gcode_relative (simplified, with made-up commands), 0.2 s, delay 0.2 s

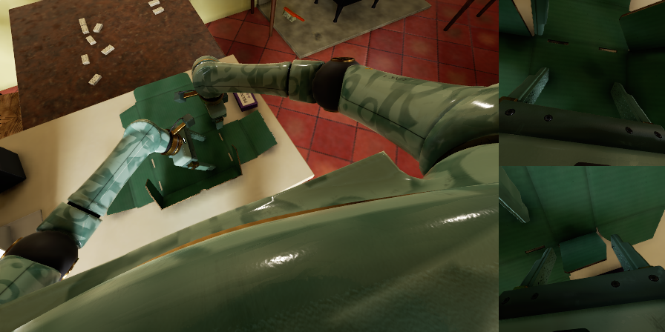R 548 -75 43, 25 2 -97, 97 5 26, 88. L 431 -7 18, -2 -59 -81, -100 4 0, 99. Base. Camera 98 -22 628, 36 -14 -92, -38 -93 0

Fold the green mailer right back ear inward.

T1 G91 G1 X-7.5 Y-0.2 Z8.9
T2 G91 G1 X0.0 Y0.0 Z0.0 A0.0 B0.0 C0.0 S99.7
